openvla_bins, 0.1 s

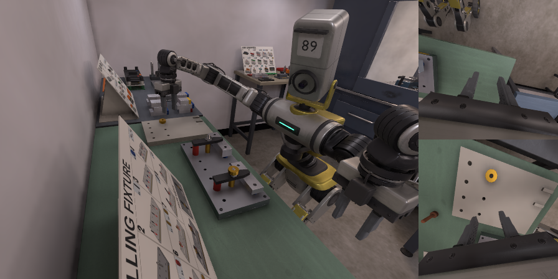R -176 -136 900, -6 87 50, 60 -37 71, 46. L 282 165 408, -6 86 50, 39 48 -78, 42. Base. Camera 449, 6 -86 -50

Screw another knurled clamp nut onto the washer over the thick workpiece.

118 124 141 128 120 123 107 128 128 128 128 128 128 96 128 128 128
